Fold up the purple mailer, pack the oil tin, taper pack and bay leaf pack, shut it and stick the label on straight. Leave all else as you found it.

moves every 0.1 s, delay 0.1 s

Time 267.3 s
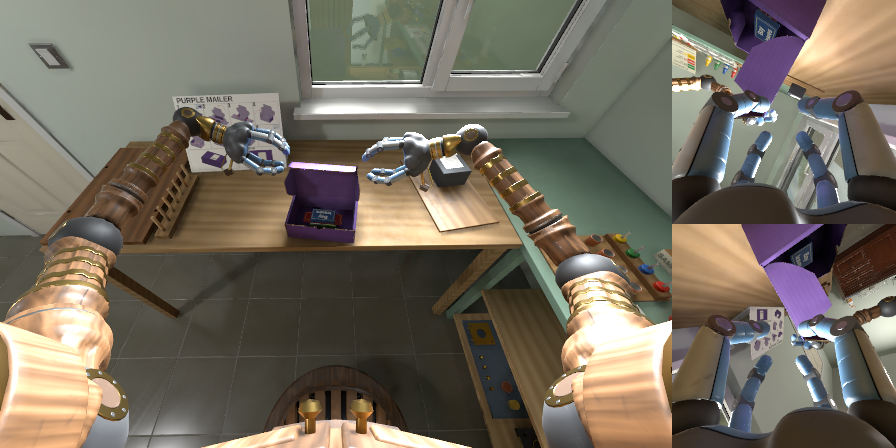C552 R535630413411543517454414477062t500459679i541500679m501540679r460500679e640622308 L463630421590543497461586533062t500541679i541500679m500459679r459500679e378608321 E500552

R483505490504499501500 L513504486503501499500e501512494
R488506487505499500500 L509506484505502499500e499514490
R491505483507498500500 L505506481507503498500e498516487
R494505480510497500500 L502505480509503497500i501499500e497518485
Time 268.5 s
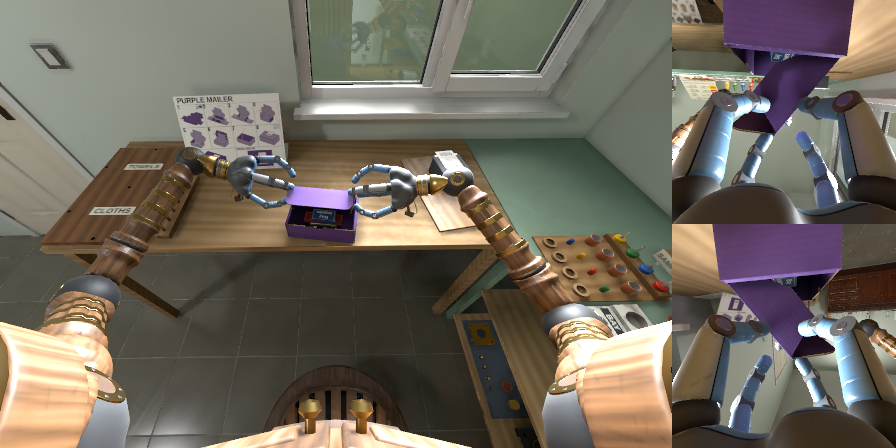C552 R524642390408535519461433437063t500459679i541500679m499542679r460500679e636644285 L468642396594534498477567570062t500541679i541500679m499459679r459500679e375633297 E500552

R499518485509496499500i499500499e496511485 L498519485509504499500
R499517487508496499500m502499499 L498517488507504500500
R499511492 L500511492504503500500
R500504497501499499500m502498499 L500504496502501500500
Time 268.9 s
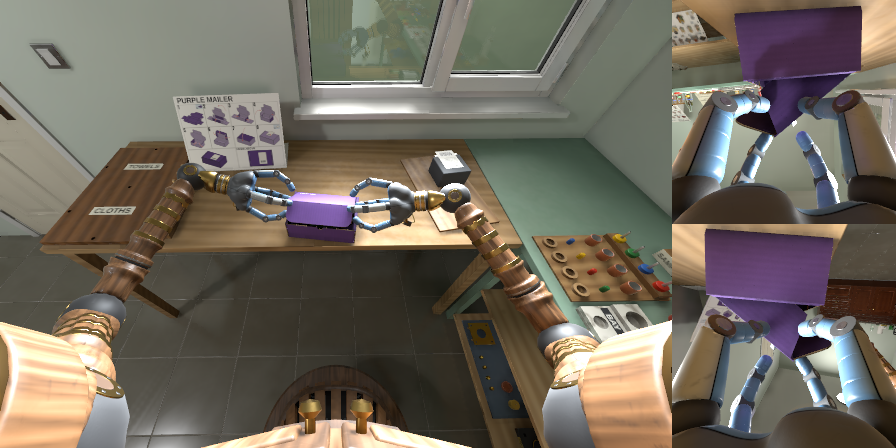C552 R524650384408533518464442427063t500459679i540500679m500541679r460500679e633649279 L467650391594534497482559579062t500541679i541500679m500459679r459500679e377638292 E500552

hold
Rt500500499 Lm502502500
Rm500498500
hold
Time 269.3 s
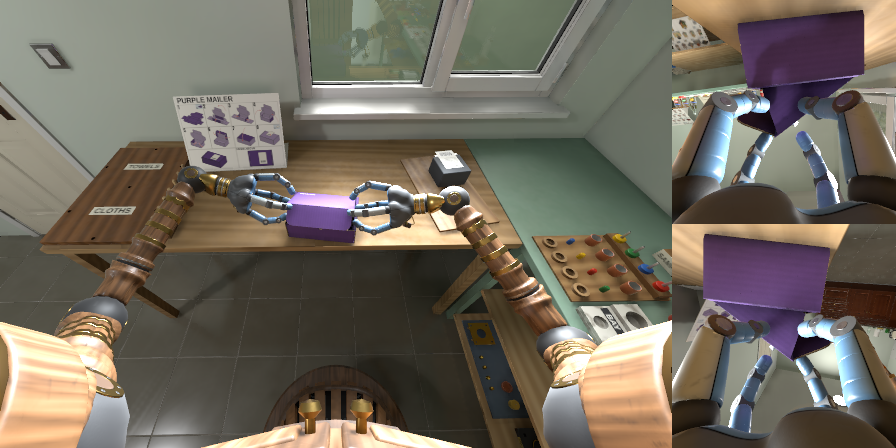C552 R524650383408534518464442427063t500459679i540500678m501542679r460500679e634649279 L467650390594534497482558580062t500541679i541500679m500459679r459500679e377638291 E500552

R503498498
R511497496500501500500
R518495494498502500500
R520493493494504499500 L501499499
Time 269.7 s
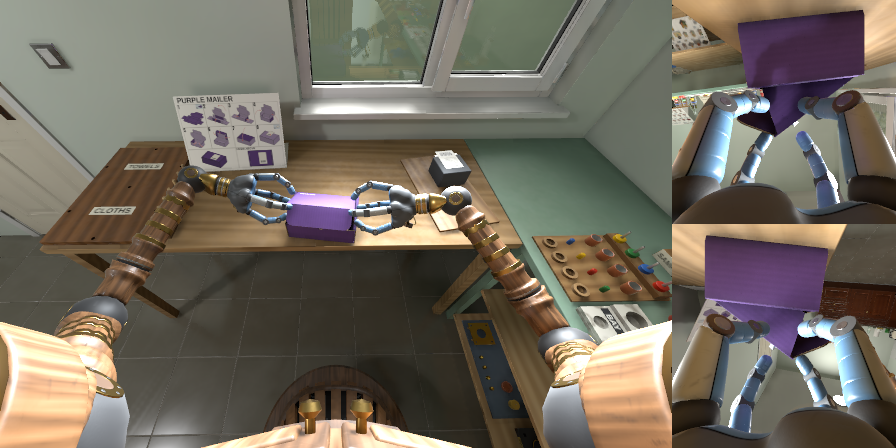C552 R527650382408534519463442427062t500459678i540500678m501540679r460500679e635649276 L467650390594534497482558580062t500541679i541500679m500459679r459500679e377638291 E500552

R518493495489507497500m499501500e516488496
R512493497482511495500e521480504 Li500501500
R508493499476514494500e523474512
R507492500474516494500e521470519 Lm501502499
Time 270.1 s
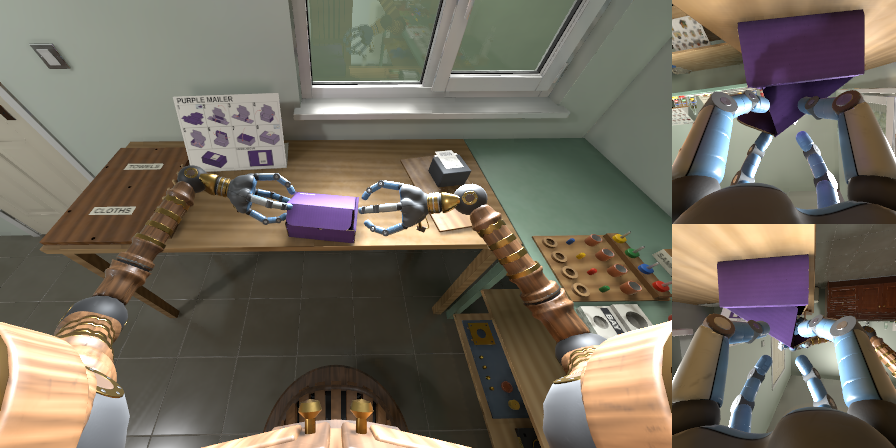C552 R533647381412542522454432443062t500459678i540500678m500541679r460500679e641644275 L467650390594534497482558580062t500541679i541500679m500459679r459500679e377638292 E500552

R507492500473516493500
R507493500472516493500
R507492501473517493500 Lm500502500
R507492501473517493500e510465531 Li500499500
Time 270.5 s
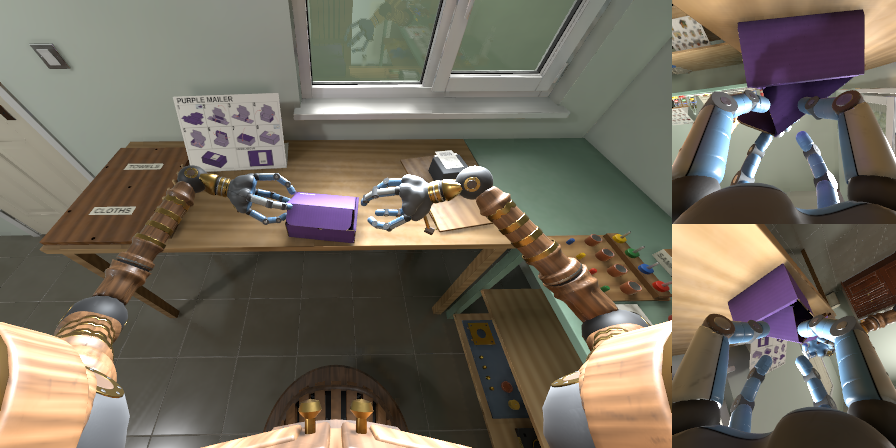C552 R537645382424562521436423494062t500459678i540500678m500541679r460500679e651627287 L467650390594534497482558580062t500541679i541500679m500459679r459500679e377638292 E500552

R507493501473516493500e507464532
R507493501473516493500e502465533
R507493501472516493500e499467532
R508493502472516493500e496469532
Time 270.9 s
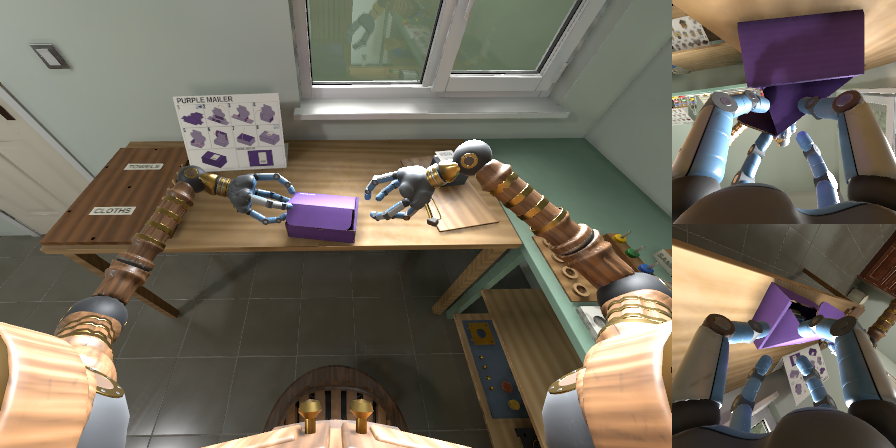C552 R541643382436576510433439542062t500459678i540500678m500541679r460500679e653612300 L467650390594534497482558580062t500541679i541500679m500459679r459500679e377638291 E500552

R506493501474516493500e494470530
R503492500478515491500 Lm501502499
R497490498483512488500 Li500501500
R486487494491508483500
